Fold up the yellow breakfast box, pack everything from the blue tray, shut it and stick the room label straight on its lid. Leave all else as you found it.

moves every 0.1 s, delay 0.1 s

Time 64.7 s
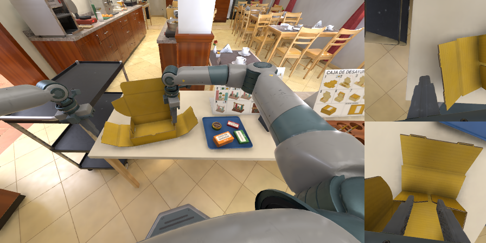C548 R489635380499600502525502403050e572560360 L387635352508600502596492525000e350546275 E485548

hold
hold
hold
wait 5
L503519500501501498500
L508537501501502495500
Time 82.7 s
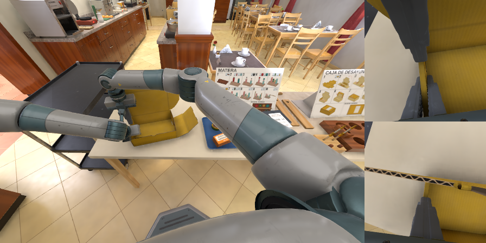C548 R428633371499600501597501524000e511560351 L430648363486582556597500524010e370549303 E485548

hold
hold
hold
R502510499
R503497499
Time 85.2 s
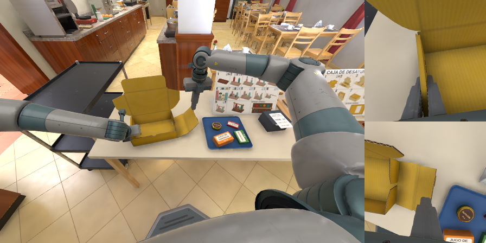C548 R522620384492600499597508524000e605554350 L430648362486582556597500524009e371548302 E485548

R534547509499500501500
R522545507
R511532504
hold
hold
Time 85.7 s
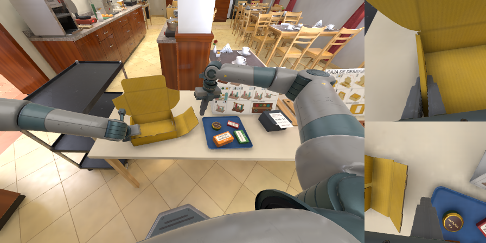C548 R531635387491600497597509524000e611561347 L430648362486582556597500524009e371548302 E485548

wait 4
R499499499 L499499499
R498499499 L498499499
hold
hold
hold
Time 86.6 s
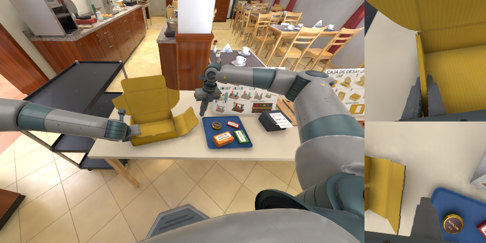C548 R531635387491600498597509524000e611561347 L430648362486582556597500524009e371548302 E485548

hold
R493519496500501502500
R486537494499501505500
R475541491497501511500
R467530490496500517500
R463512490495500522500
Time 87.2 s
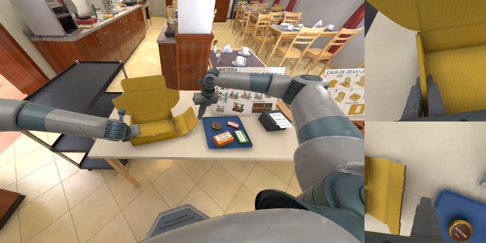C548 R526645386485599496596515523000e610568346 L430648362486582556597500524009e371548301 E485548

R464499490495500524512
R472483492495501525500
R478470494495501524512
R479464495495500524500e517504488
R474464493495500525508
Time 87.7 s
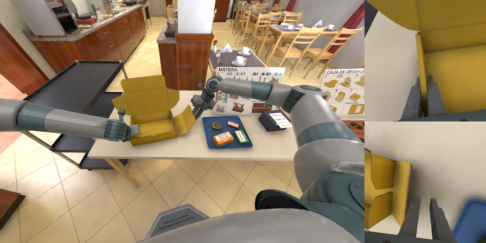C548 R514642383456589489587546521020e615574342 L430648362486582556597500524009e371548301 E485548

R468469492494500525500
R463476490494500525506
R461482490494500524500
R460489490495500521504
R460495490
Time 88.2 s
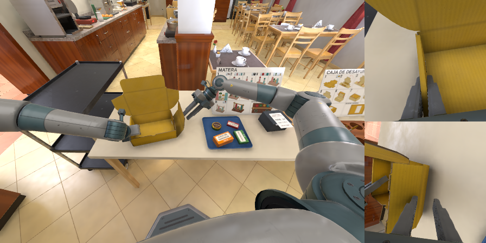C548 R502632380430569483567572516038e616581339 L430648362486582556597500524009e371548302 E485548

R460500489499500506506
R464502490501500497500
R470504491503500489503e472486521
R478505493504500482500
R485507494506500477500
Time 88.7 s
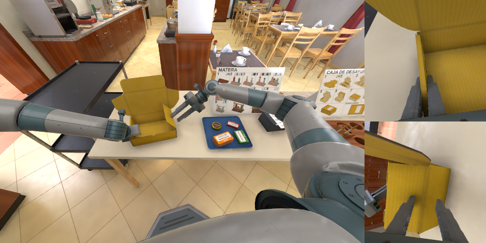C548 R488633377428568482566574516046e608580345 L429648362486582555597501524009e371548302 E485548

R490510496506500474500
R494512497507500473500
R497512499507500473500
R499512499507500473494
R500513499507500473500
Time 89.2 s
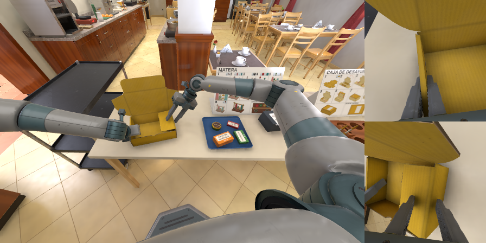C548 R485636376454588489586547521046e593569354 L429648362486582556597500524009e371548302 E485548

R502513500507500473494
R503513500507500474500
R503513500506500475494
R504512500505501478500
R503510500504501482500 L501499499
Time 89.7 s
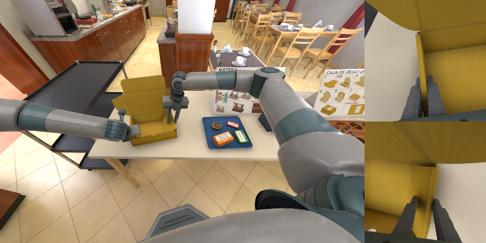C548 R485641376487599497596514524031e575562359 L430648362486582556597500524009e371548302 E485548

hold
R503504500502500494497
hold
hold
hold
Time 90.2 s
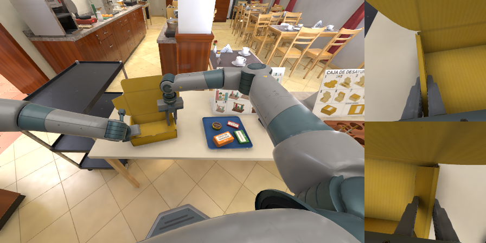C548 R486643376499600500597501523029e569561360 L430648362486582556597500524009e371548302 E485548

R503500498507500501497
R504499496514500503505 L500499499500500500510
R505497494520500505500 L501499500500500500505
R505497494522500506500 L502499501500501500504
R504502496523500506500e513501498 L503499501
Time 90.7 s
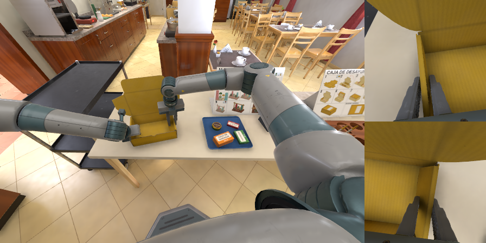C548 R487643375497599514597500523025e573560360 L430648362486582556597500524014e371548302 E485548

R502507499522500505500 L504499501500501500518
R500512501521500505490 L504499501500500500500
R499515502521500505500 L504496500499500500500
R499519503520500505500 L504479495493500499500e503475500
R500522503519500504500 L504460491487500497500e502452495
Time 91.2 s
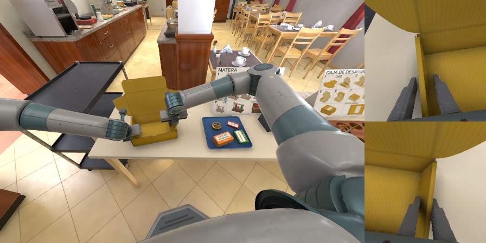C548 R487644376489589543597501523023e576563360 L431648363486582555597500523036e372547303 E485548

R501520503513500502500 L503442491481500495500
R503515502 L505437493478500494494
R505510502502500499478 L520448507479500495500
R506507502 L534464519483500495500
R507507502 L535481521489500497500
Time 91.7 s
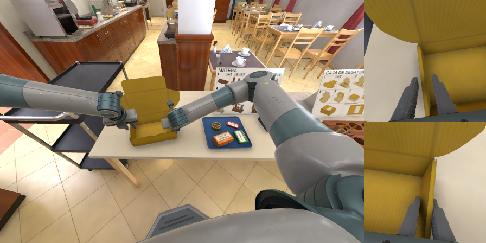C548 R487646377485581556597502524021e577568359 L434629362491593535597500523030e376526303 E485548

L524491515
hold
hold
hold
hold
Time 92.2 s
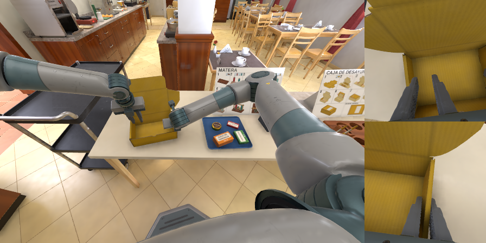C548 R488646377485581556597502524010e577568359 L441625366493596528597500523030e381525306 E485548

hold
hold
R502506501499500499497 L517497512497500499493e519500513
L535494524493500498487e537503525
L554493532490500498500e554507535
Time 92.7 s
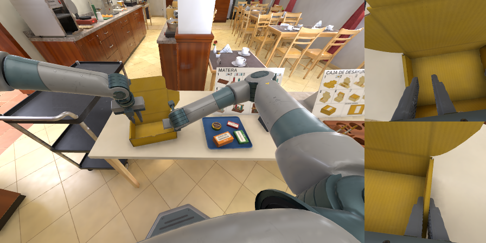C548 R488646377485581556597501524009e577567359 L445625369494597525597500523017e385525309 E485548

R503506501499500499509 L563496531489500498494e561512537
L568499527489500497500e565516536
R502502500 L570501522490500497496
R501500499500501499500 L571502519490500497500
R501500499 L569505517490500497495
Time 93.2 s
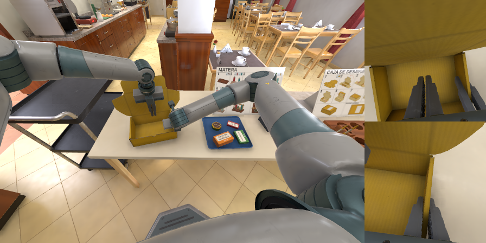C548 R488647376485582556597501524010e577567358 L467624379497599512597501524004e409530321 E485548

L558513514491500497500
L544520511492500497500
L526525506e533526510
L513525502e519521506
L504524500
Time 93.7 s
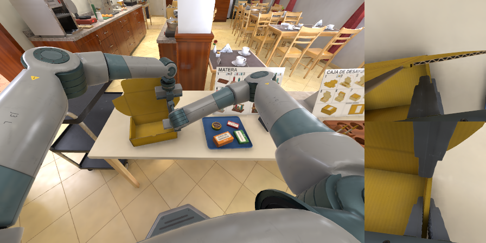C548 R488647376486582556597501524010e576568358 L486630384500600500597500524000e427541327 E485548

L500522499
L499523499
L499526499
hold
hold
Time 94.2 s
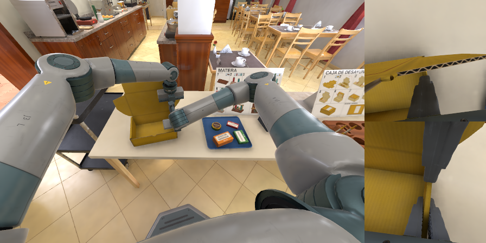C548 R488648378486582556597500524010e576568360 L486633386500600500597500524000e427543329 E485548

L499526499
hold
hold
R500501501 L500501501500500500510
L500501501500500500505
hold
